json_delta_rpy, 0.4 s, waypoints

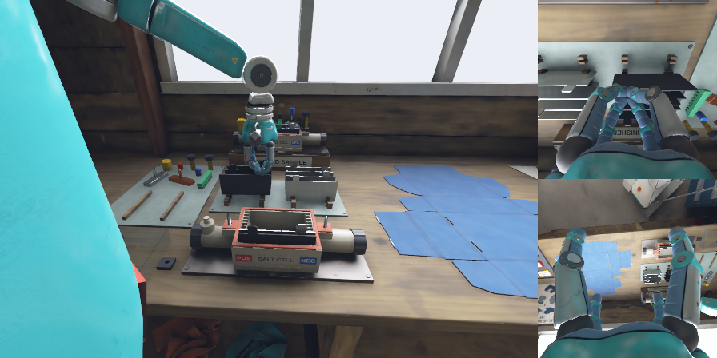R 418 30 480, 0 0 -100, 0 100 0, 126, tips 0 -73 123, 72 0 123, 0 72 123, -72 0 123. L 413 475 89, 0 0 -100, -100 -8 0, 0, tips 0 6 122, 7 0 122, 0 -7 122, -7 0 123. Base. Head 53 28. Camera 132 73 324, 54 70 -47, 79 -61 0

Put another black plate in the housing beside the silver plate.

{"right": {"position": {"x": -0.3, "y": -0.3, "z": 0.1}, "middle": {"middle_x": 0.0, "middle_y": -0.1, "middle_z": 0.0}}, "left": {"position": {"x": -16.8, "y": -20.9, "z": 71.2}, "rotation": {"roll": 0.0, "pitch": -0.1, "yaw": 23.9}, "thumb": {"thumb_x": 0.0, "thumb_y": -23.0, "thumb_z": -18.0}, "index": {"index_x": -32.7, "index_y": 0.0, "index_z": -30.8}, "middle": {"middle_x": 0.0, "middle_y": 31.7, "middle_z": -29.7}, "ring": {"ring_x": 33.6, "ring_y": 0.0, "ring_z": -30.8}}, "base": {"forward": -0.3, "left": 0.0, "turn_left": 0.0}}
